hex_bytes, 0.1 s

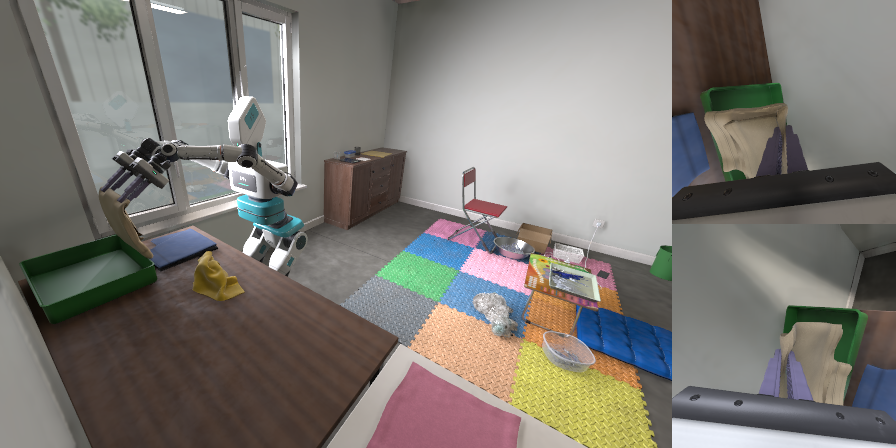R -948 391 1127, -48 62 -62, 38 79 49, 10. L -801 390 1014, -48 61 -62, -38 -79 -48, 8. Base. Camera 1478, 1 41 91, 100 -3 0

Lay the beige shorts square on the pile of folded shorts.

8007D58558468007FEEED7FF82E8567BE7F97FAF0D800800800
